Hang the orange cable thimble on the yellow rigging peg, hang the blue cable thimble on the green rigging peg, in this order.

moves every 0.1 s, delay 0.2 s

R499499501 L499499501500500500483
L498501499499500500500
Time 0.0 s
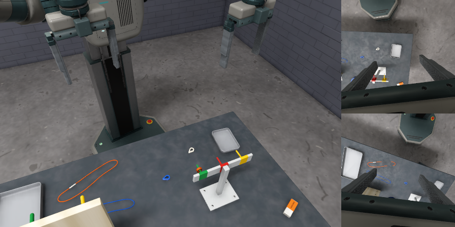C545 R445598387500600500584500554128e363544371 L554602411500600500584500554128e578545492

L496504495498500500467
L491510487496501500500
L486517477493501500481
L480525466490502500500
L474532457488502500482
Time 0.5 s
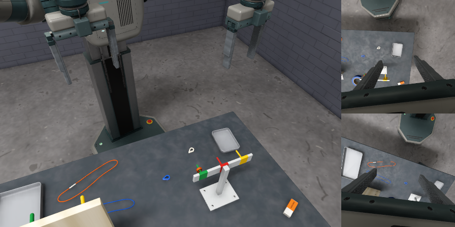C545 R445598387500600500584500554128e362544371 L551605406500600495584503553074e578547490

L470537451486502500500
L469539448485502499486
L468539446484502499500e489524471
R500499502 L468539446484503499496e488525471
L467540446483503499500e487527471
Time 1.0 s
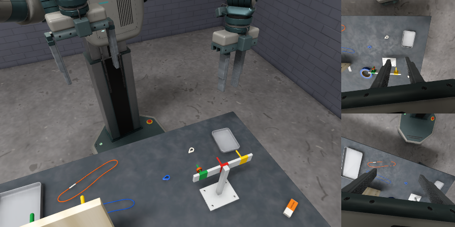C545 R445598387500600500584500554128e362544371 L540620386500597477586511550038e575555480

L467540445483503499500
L468540445483502499500
L468540445484502500500
L470537449484502500500
L472534454485502499500
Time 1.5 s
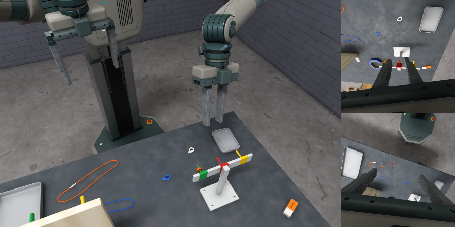C545 R445598387500600500584500554128e363544371 L529635366501591459588519544038e569566468

L477527463488502499500
L483520473491501499500
L490512483494501499500
hold
L499501497498500500500
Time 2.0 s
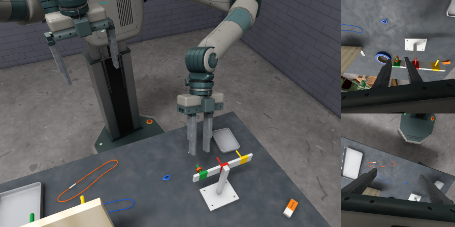C545 R445598387500600500584500554128e363544371 L520646351500585447589524539038e563576460

hold
hold
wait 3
L501498503
hold
hold
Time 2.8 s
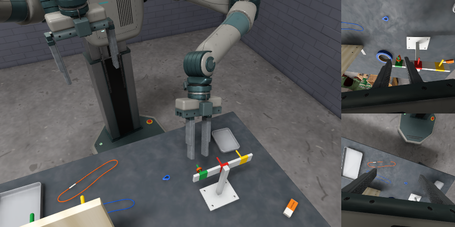C545 R445598387500600500584500554128e363544371 L519646350500584445589525539038e562577460

hold
L500499502500500500497
L500501501499500500500
L500504499499500500497
L500510495498500499500
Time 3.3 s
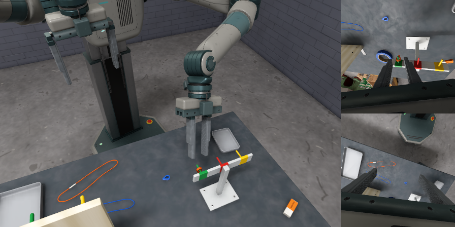C545 R445598387500600500584500554128e363544371 L519646350500584445589525539035e563577460

L500514492498499499497
L500517490498499499500
L500518489
L500516490
L500512492499500500500
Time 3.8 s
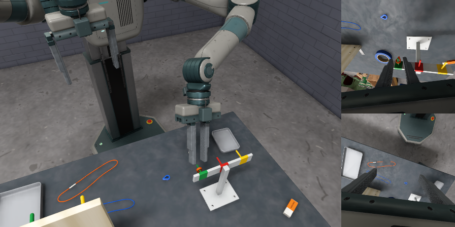C545 R445598387500600500584500554128e363544371 L520652347502582443589525539029e561581458

L501508495
L500505498
hold
L500500500
hold
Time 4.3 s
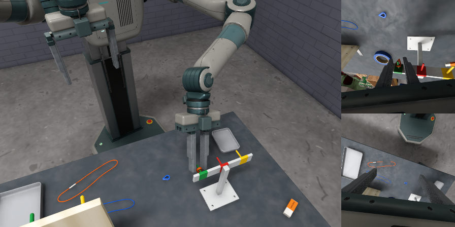C545 R445598387500600500584500554128e363544371 L520656344502582443589525539029e559584456

L500499501499500500480
hold
hold
hold
hold
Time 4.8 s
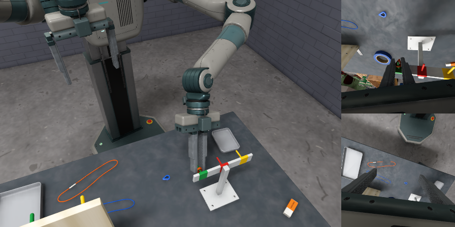C545 R445598387500600500584500554128e363544371 L520656344502582442589525539017e559584456

hold
L500498503
L499498505
L498497510
L496497514
L494497520
L495498523
L502499525500500502500
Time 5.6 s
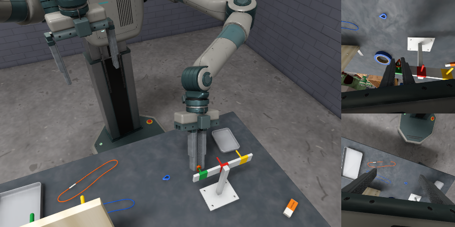C545 R445598387500600500584500554128e363544371 L519655347502582442589526539017e561584458

L512499524499501504500
L528499523497501507500
L540499523496501509500
L550498522495501511500e535508548
L554498521495502512500e532506547
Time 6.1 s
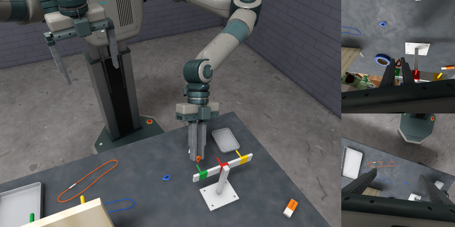C545 R444598387500600500584500554128e363544371 L524655356497580440587531537017e570585468

L554498520495502512500
L550499518496502511500
L540498515497501509500
L528498510497500506500
L516498506498500503500
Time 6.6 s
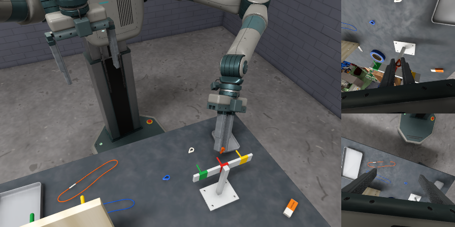C545 R445598387500600500584500554128e362544371 L543655363484576436583545533017e581587486

hold
L502499502
hold
hold
hold
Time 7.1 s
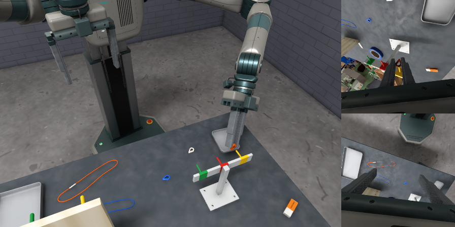C545 R445598387500600500584500554128e363544371 L549655365481574435581549532017e583588490

hold
L499499501
L498500501
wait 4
L499498500
L500498498
L502498493
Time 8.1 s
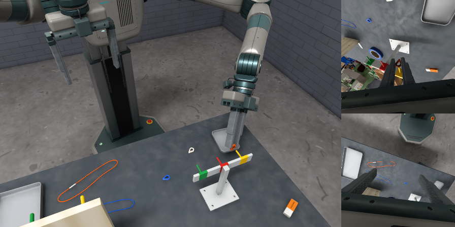C545 R445598387500600500584500554128e363544371 L548655365481574435581549532017e583588490

L503499490
L505499486
L505500484
L506499484
L505500486
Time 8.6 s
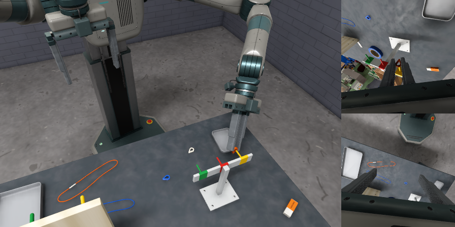C545 R445598387500600500584500554128e363544371 L550655360481574435581549532017e581589486

L504500491
L503500495500500500521
hold
hold
hold
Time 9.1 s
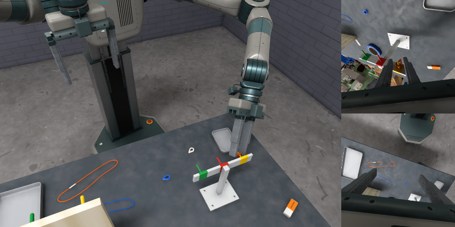C545 R445598387500600500584500554128e363544371 L552655356481574435581549532038e579590483

hold
hold
hold
hold
hold
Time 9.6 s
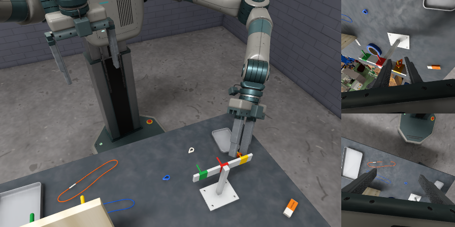C545 R445598387500600500584500554128e363544371 L552656356481574435581549532038e579590483

hold
hold
hold
hold
hold
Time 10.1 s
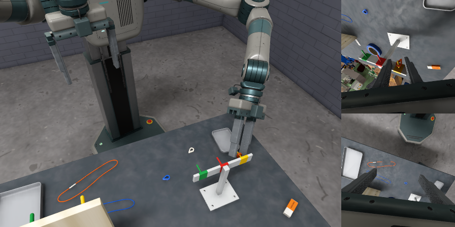C545 R445598387500600500584500554128e363544371 L552656356481574435581549532038e579590483

hold
hold
hold
hold
hold
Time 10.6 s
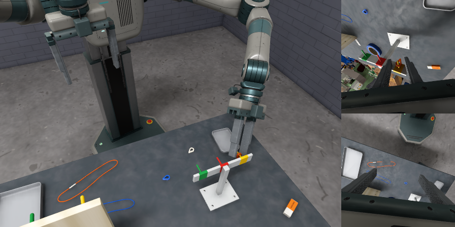C545 R445598387500600500584500554128e363544371 L552656356481574435581549532038e579590483

hold
hold
hold
hold
hold
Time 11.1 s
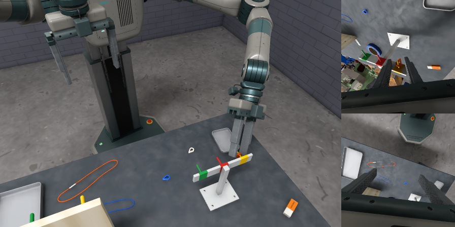C545 R445598387500600500584500554128e363544371 L552656356481574435581549532038e579590483

hold
hold
hold
hold
hold
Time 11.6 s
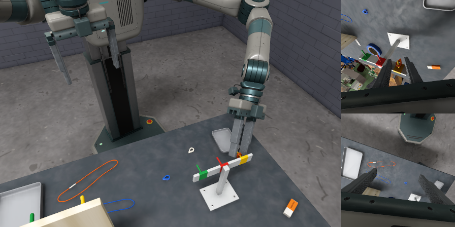C545 R445598387500600500584500554128e363544371 L552656356481574435581549532038e579590483

hold
hold
hold
hold
L498499505
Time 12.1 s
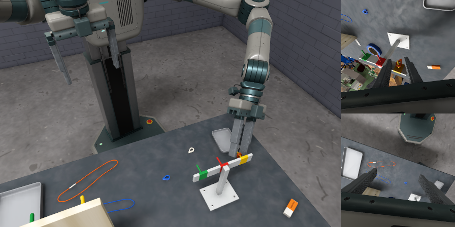C545 R445598387500600500584500554128e363544371 L552656356481574435581549532038e579590483

L496499510
L492499518
L488499524500499501500
L484501527501497504500
L481503525503494507500
